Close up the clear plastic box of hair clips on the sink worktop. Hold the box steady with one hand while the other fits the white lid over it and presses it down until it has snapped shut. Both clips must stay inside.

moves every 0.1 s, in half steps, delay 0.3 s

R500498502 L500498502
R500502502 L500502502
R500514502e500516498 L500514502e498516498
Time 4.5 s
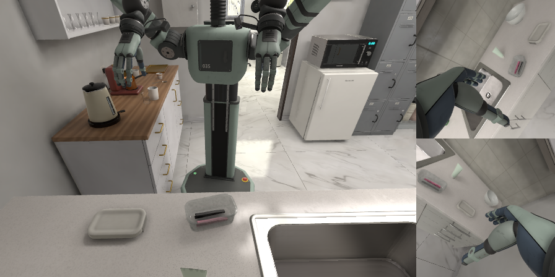C532 R444545397500600500480500402081t513490603i518589604m503590605r489590602e411485476 L529543381500600500520500598081t513510603i518411604m503411605r489410602e589486441

R500528504e500532498 L500528502e498532498
R500542504e500542498 L500542502e498542498
R500550502e500544496 L500550502e500546496
R500550502e500546494 L500550504e500546496
R502546502e500546496 L500546504e500544496
R502542502e500544496 L500542502e498542498
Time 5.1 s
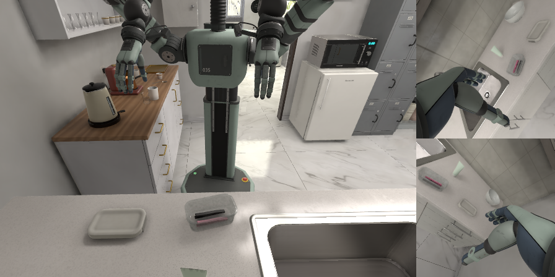C532 R444550397500600500480500402081t513490603i518589604m503590605r489590602e411491476 L529549381500600500520500598081t513510603i518411604m503411605r489410602e589491441

R500540502e502542498 L500540502e498542498
R500538502e502542498 L500538502e498542498
R500540502e500542498 L500540504e500544498
R500540502e500542498 L502540504e500544498
R500540502e500542498 L502540502e498542498
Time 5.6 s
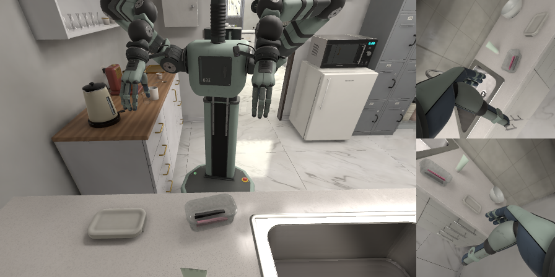C532 R444563397500600500480500402081t513490603i518589604m503590605r489590602e411502475 L529561381500600500520500598081t513510603i518411604m503411605r489410602e589503441

R500538502e500542498 L500538502e498540498
R500532502e502540500 L500532502e496538500
R500522502e504534502 L500522502e496534502
hold
hold
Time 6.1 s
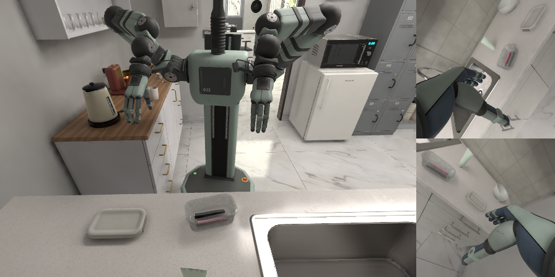C532 R444574397500600500480500402081t513490603i518589604m503590605r489590602e411513475 L529572381500600500520500598081t513510603i518411604m503411605r489410602e590514441

hold
hold
hold
hold
Lr500502500
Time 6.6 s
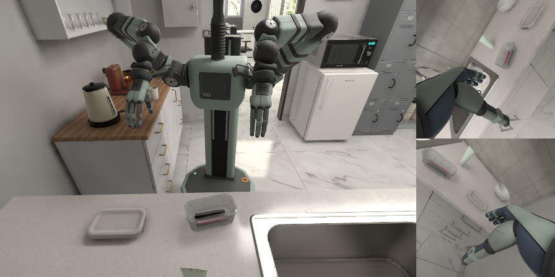C532 R444577397500600500480500402081t513490603i518589604m503590605r489590602e411518476 L529575381500600500520500598081t513510603i518411604m503411605r489410602e589518441

Li501500500m501500500r500521501
Li502500500r501546487
Lm502500500r502550465
Lr502534455
hold
hold
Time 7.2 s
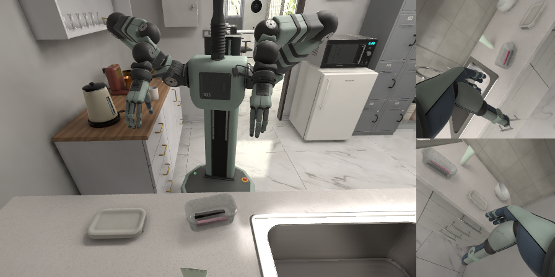C532 R444577397500600500480500402081t513490603i518589604m503590605r489590602e411518476 L529575381500600500520500598081t513510603i519411604m504411605r490445597e589518441

Lr500500495
hold
Rt500497499i500504498m500502499
Rt500490495i500512494m500508496r500505498
Rt498484491i500517489m500514492r500511494
Rt500484488i500517488m500514490r500518488
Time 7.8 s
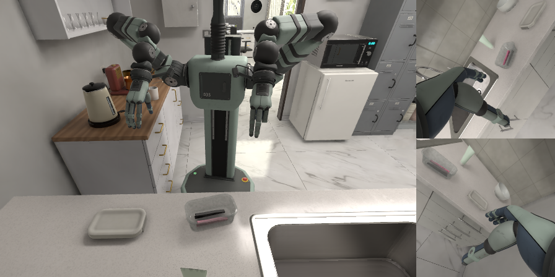C532 R444577397500600500480500402081t513490603i518589604m503590605r489590602e411518476 L529575381500600500520500598081t513511603i520411604m505411605r492467556e589518441

Rt500488490i500513490m500513490r500513490
Ri500508492m500509492
Rt501497497i500504496m500505496r500505495
Rr500504497
Rt500501501i500495503m500498502r500498502
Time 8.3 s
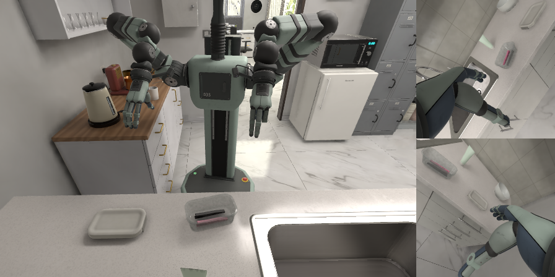C532 R444577397500600500480500402081t512472592i518606594m503605595r489606592e411518476 L529575381500600500520500598081t513511603i520411604m505411605r492466556e589518441

R500502494t500505504i500491506m500494505r500493506 L500504498500498504500
R497508484498498498500t500508507i500489508m500491507r500489508 L500508492499496510500
R496514468t500511508i500489508m500489508r500489508 L499518482499494516500
R495520454498496496500i500496503m500495504r500495503 L501526474499494524500
R493526442496494496500t500506504i500496503m500495504r500496503 L500532466500492530500
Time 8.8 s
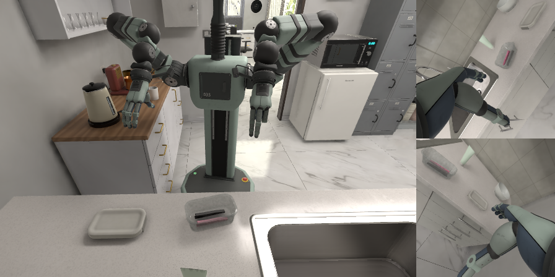C532 R444577397500600500480500402081t513470591i518606593m503608593r489607591e411518475 L529576381499600500519500598081t513511603i520411604m505411605r492466556e590518441

R493530436496494494500i500499500m500499500r500498501 L500536462498490534500
R490530434496494494500t500502500i500493503m500495501 L498538462498488534500
R490530434496494494500t500496497i500499501m500498501 L496538462498488534500
R490530434494494494500t500498499 L496538462498490536500
R490530432494494494500t500503502i500501500m500501500 L498540462498490536500
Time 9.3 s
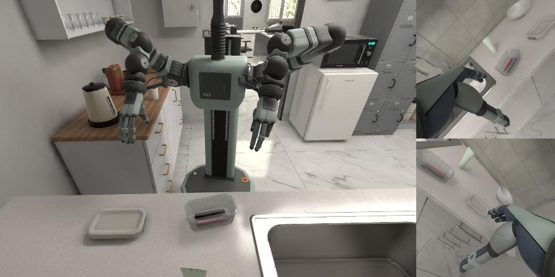C532 R443583383504600497484498401081t513482600i518597600m503598601r489597599e411522468 L528583373477597498512505599081t513511603i520411604m505411605r492467556e597527437

R492530434496494494500t500515505i500492502m500496500 L500540462498488534500
R492530434496494494500t499500500i500500499m500500501 L498538462498488534500
R490530434496494494500t500499499i500500499m500501500 L496538462498490536500
R490530432496494494500t500495498i500505498m500501500 L496540462498490536500
R490530432494494494500i500502500 L496540464498488534500
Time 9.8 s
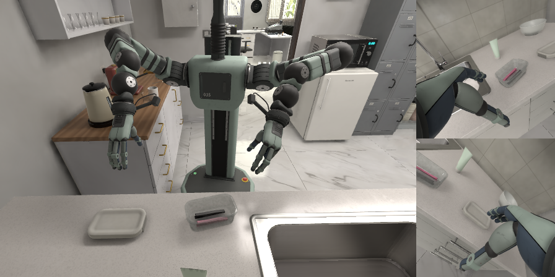C532 R441592365509599494490495401081t513485601i518593602m503595601r489596599e414530456 L526593362448585493500508600081t513511603i520411604m505411605r492467556e605542433

R490530434494494494500t500499500 L496540462498488534500
R490528434496494494500 L496538462498488536500
R490528434496496496500 L496538464498490534500
R491526440496496496500 L496534468498490530500
R491522452496496496500 L497530474497492526500
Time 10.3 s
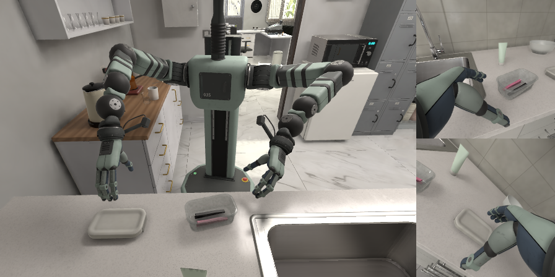C532 R439600346515599491495492400081t513484600i518595601m503595602r489596599e420541444 L524604351425564486487507599081t513511603i520411604m505411605r492467556e607555429

R494514468496498496500 L495520482499494520500
R497506482 L496512492499496512500
R498498496498500500500 L498502498
Re516518493
R498498506498500500500
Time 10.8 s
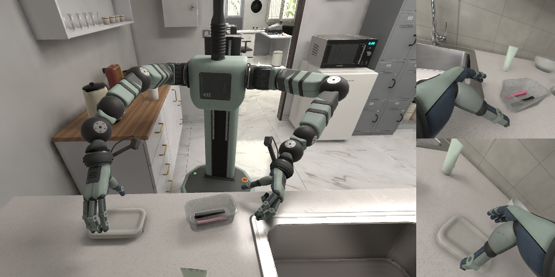C532 R437607331519598490499490401081t512484600i518595601m503595602r489596599e434558433 L523612342412543479478503597081t513511603i520411604m505411605r492467556e605566424

hold
hold
hold
hold
L498498504
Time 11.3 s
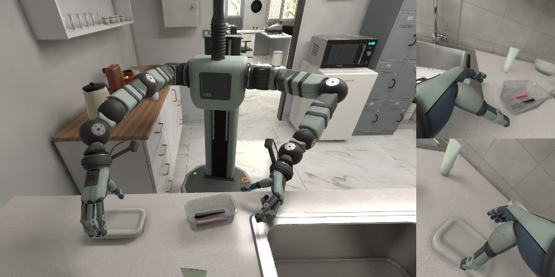C532 R437607330519598489499489401081t513484600i518595601m503595602r489596599e438562431 L523612341411541478477504597081t513511603i520411604m505411605r492467556e604567424

L496496504
hold
L498496504
hold
hold
L494502500
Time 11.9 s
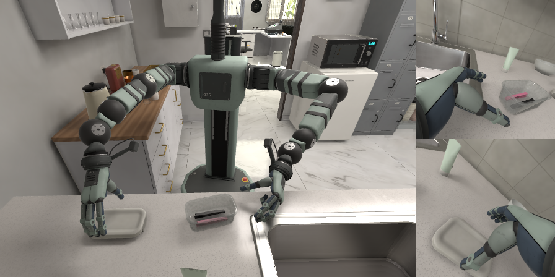C532 R437607330519598489499489401081t513484600i518595601m503595602r489596599e438562431 L523612341411541478477504597081t513511603i520411604m505411605r492467556e604567424

L486506499
R500502508 L474510495500502500500
R500506508 L464514492e471518478
R499514510 L458518492
R499524510502500500500 L458518492
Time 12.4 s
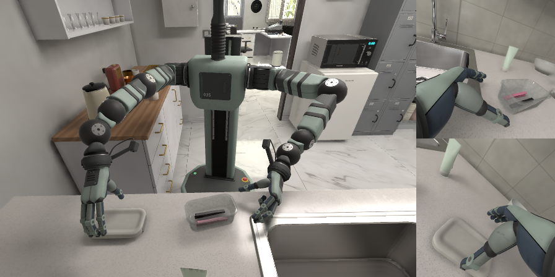C532 R437607330519598489499489401081t513484600i518595601m503595602r489596599e438562431 L521613341411541478477504597081t513511603i520411604m505411605r492467556e603567423

R501534510 L460514492
R503540510 L466512494
R501536510 L472508496
R500528508 L476506497
R500518508 L482504499
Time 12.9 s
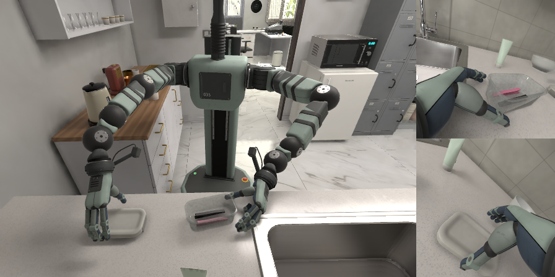C532 R437613331519598490499490401081t513484600i518595601m503595602r489596599e436563431 L510618338411541479478503598081t513511603i520411604m505411605r492467556e595571417

R498510506 L488504501
R498504504
L496504502
Lr500499500
hold
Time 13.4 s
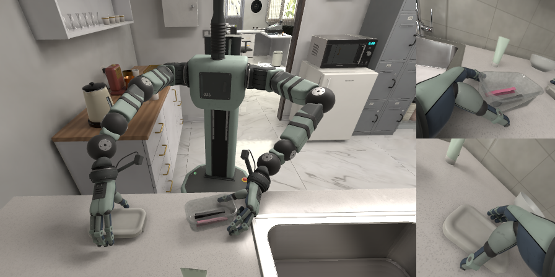C532 R437619331519598490499490401081t513484600i518595601m503595602r489596599e434565432 L506619337411541478478504597081t513511603i520411604m505411605r491467556e591572415

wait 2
Rt500504502i500496503m500498502r500497502 L494500504t500497501i500506501m500503500
Rt500507504i500492504m500494504r500494503 L492498506t500493501i500510501m500507500
Rt500510504i500490504m500491503r500491503 L494496504t500490501i500512501m500510500
Rt500511503i500489503m500489502r500489502 Lt500489500i500511500m500511500
Rt500499500i500490501m500489501r500490501 Lt500490500i500510500m500511500r500501500
Ri500500501m500489500r500490500 Lt500489500i500504500m500511500
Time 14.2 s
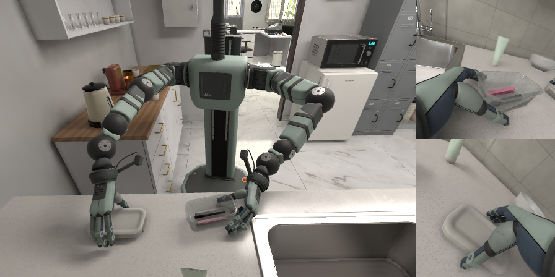C532 R437619331519598490499490401081t512486602i518592603m503593604r490593600e435566431 L505619337411541478478504597080t513508604i520417605m505414605r491466556e590572415

Rt500502501i500499501m500502500r500497500 Lt500499500i500499500m500505500
Rt500513503i500497501m500504500 Lt500498500i500501500m499500500
Rt500519504i500492502m500503500 Lt500492500i500504500m500502499r500500499
Rt500516503m500498500 Lt501485500i500507500m500505499r500500497
Rt499515503i500488501m500494500 Lt501483500i500508500m500507499
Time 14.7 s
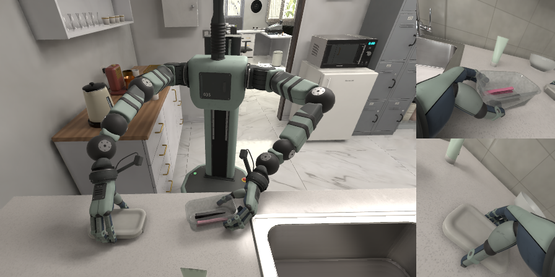C532 R437619331519598490499490401081t513487602i518584606m503580605r489580602e435566431 L505619337411541479478503597058t513498604i520426605m505428605r491466556e590571415

Rt499513503r500497501
R500492506 L498496502i499509500m500507499r500500498
R500482508i499490501m500496500 L494494502500502500500t501484499r500500498
R502462506r501498500 L490490505r500500498
R504446508500498500500 L486488505500502500500r500500498
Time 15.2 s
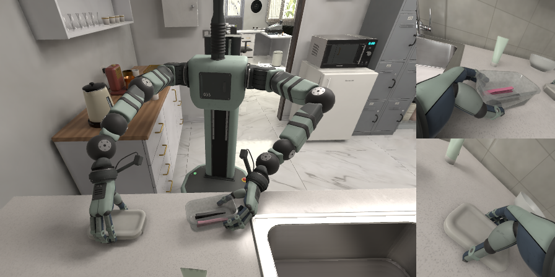C532 R437619331519598490499490401078t513492604i518582606m503582605r489583602e435566431 L505618337411541479478503597056t513496605i520426605m505427605r491466553e590571415

R515434509 L478486505500504500500
R525432513500498500500 L472486506500506500500r500499498
R541432516 L464490506500508500500
R549436517500498500500 L458494506500512500500
R555444519500496500500 L454498508500514500500r500499498
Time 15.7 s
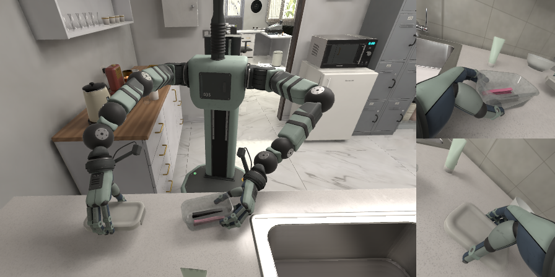C532 R438609331519598490500490401078t513492604i517582605m503583605r490583602e435559432 L502617338411541481480503598056t512496605i520426605m505427605r491466550e589570414

R559452519 L456500508498512500500
R561468519500498500500 L462502506498510500500
R561486519500498500500 L470502506500508500500
R561506519500496500500 L480506505
R561520517e510508497 L488508505500502500500
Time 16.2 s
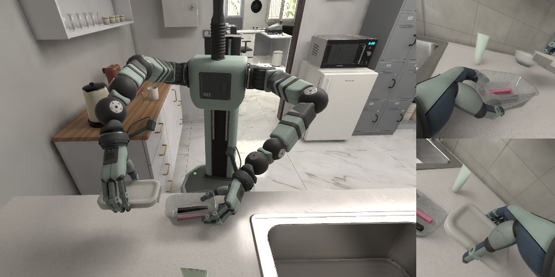C532 R451593335519598491503490401078t513492604i517582605m503583605r490583602e436546435 L491616339409541490490503599056t512496605i520426605m505427605r491465548e582570412

R555524517498498500500e508514492 L494508502
R547522515e508512494 L496506502
R533516512500498500500e510508495 L496504502
R523510509 L496502504
hold
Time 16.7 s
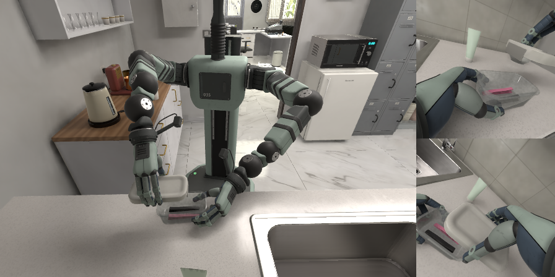C532 R468595338519598491505489401078t513492604i517582605m503583605r490583602e438544436 L486618340409541493494503600056t512496605i520426605m505427605r491465547e578572410

hold
hold
hold
hold
hold
R498496506 L500500502
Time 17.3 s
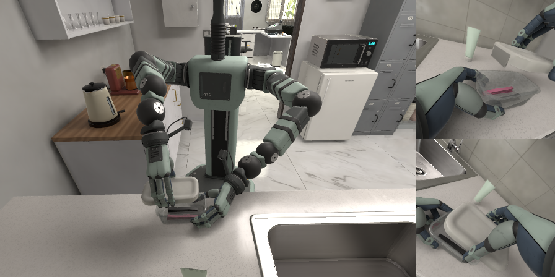C532 R473598340519598491505490401078t513492604i517583605m503583605r490583602e439544435 L486619340409541493494503600056t513496605i520426605m505427605r491465547e578572410

Rt499514503i501490501r500497500
hold
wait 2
R510512505498500500500
R520524507496500500500
R524532507494500500500
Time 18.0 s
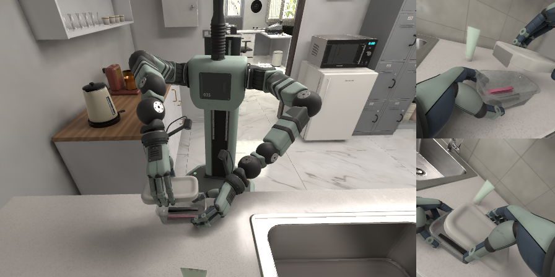C532 R473597340519598491505490401078t512492604i518582605m503583605r490583602e439544436 L486619340409541493494503600056t513496605i520426605m505427605r491465547e578573410

R520534507
R512534507
R504530504498500500500
R498522502
R498516502
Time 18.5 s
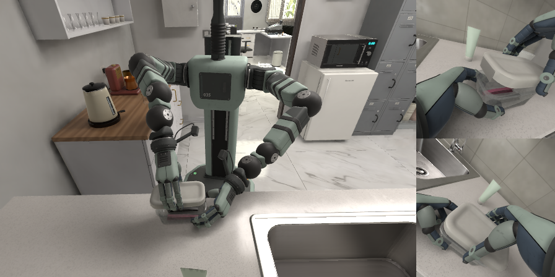C532 R477604341519597488505487401078t512492604i518582605m503583605r490583602e439546435 L486619340409541493494503600056t513496605i520426605m505427605r491465547e578573410

R504508502
R508504502500500502500
R508504498502500504500 L500500502
R504502494
R502504492504500500500t501514503i499490501
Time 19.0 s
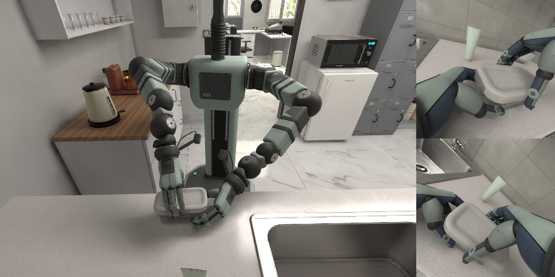C532 R478609341519597487505486401078t512492604i518582605m503583605r490583602e438549434 L486619340409541493494504600056t513496605i520426605m505427605r491465547e578573410

R500504494506500500500
R498504498506500500500 Lt499485499m500507500r500499500
R498506500506500500500
R498506504506500500500
R496508506504500502500
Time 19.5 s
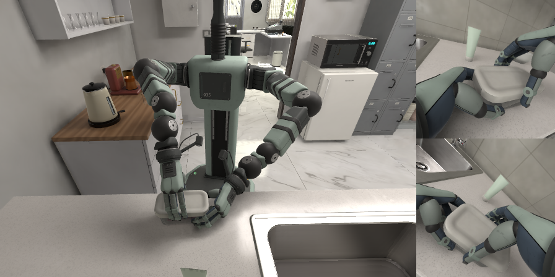C532 R479610339517598490505489401078t512491604i518581605m503582605r490582602e443550433 L486619340409541493494504600056t513495605i520426605m505427605r491465547e578573410

hold
R498506504502500500500
hold
hold
R498518506
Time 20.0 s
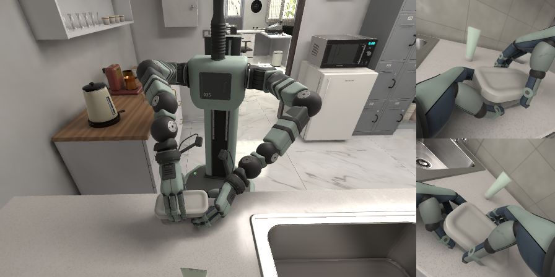C532 R479611339517598494506493400077t513492604i518581605m503582605r490582602e445551432 L486619340409541493494503600056t513495604i520426605m506427605r491464547e578573410

R498528508
R499540512
R499548512t500516503m500496500r500497501
R499554512
R499558512
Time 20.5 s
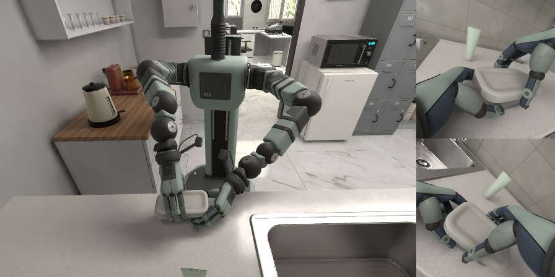C532 R479611340517598494506493400078t513492604i518582605m503582605r490582602e445552432 L486619340409541493494504600056t513495604i520426605m506427605r491464547e577573410

R499552510
R499546510
R498532506i499487503r500497501
R500514502
R500498498
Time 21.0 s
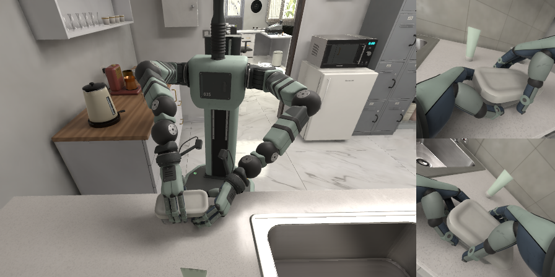C532 R478614340518598492505491401078t514493604i518585604m503582605r490583602e443552432 L486619341409541493494504600056t513495604i520425605m506427606r491464547e577573410

R500488496
R500486498r500499500
hold
hold
hold
